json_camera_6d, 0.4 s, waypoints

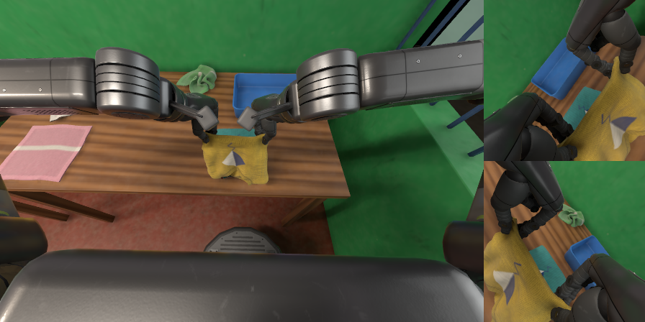R 51 -66 430, 0 52 86, -42 -78 47, 3, tips 15 29 124, 24 46 124, 7 47 125, -11 43 56, -22 42 51. L -83 -69 431, 0 51 86, -45 77 -46, 2, tips 15 -31 124, 24 -49 125, 6 -48 126, -10 -43 56, -22 -41 51. Base. Camera 567, 0 -50 -86
{"right": {"position": [0.051, -0.066, 0.430], "rotation": [-0.907, 0.363, -0.213, -0.421, -0.777, 0.469], "gripper": 0.003, "thumb": [0.015, 0.029, 0.124], "index": [0.024, 0.046, 0.124], "middle": [0.007, 0.047, 0.125], "ring": [-0.011, 0.043, 0.056], "little": [-0.022, 0.042, 0.051]}, "left": {"position": [-0.083, -0.069, 0.431], "rotation": [0.893, 0.385, -0.235, -0.451, 0.768, -0.456], "gripper": 0.002, "thumb": [0.015, -0.031, 0.124], "index": [0.024, -0.049, 0.125], "middle": [0.006, -0.048, 0.126], "ring": [-0.010, -0.043, 0.056], "little": [-0.022, -0.041, 0.051]}, "base": [0.000, 0.000, 0.000]}

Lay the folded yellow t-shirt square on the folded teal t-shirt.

{"right": {"position": [0.054, -0.130, 0.579], "rotation": [-0.906, 0.264, -0.331, -0.423, -0.567, 0.707], "gripper": 0.000, "thumb": [0.019, 0.065, 0.109], "index": [0.018, 0.031, 0.116], "middle": [0.003, 0.030, 0.114], "ring": [-0.010, 0.043, 0.056], "little": [-0.021, 0.041, 0.051]}, "left": {"position": [-0.079, -0.133, 0.580], "rotation": [0.890, 0.286, -0.355, -0.455, 0.562, -0.691], "gripper": 0.000, "thumb": [0.020, -0.067, 0.108], "index": [0.018, -0.031, 0.116], "middle": [0.004, -0.031, 0.115], "ring": [-0.010, -0.043, 0.056], "little": [-0.021, -0.041, 0.051]}, "base": [0.000, 0.000, 0.000]}
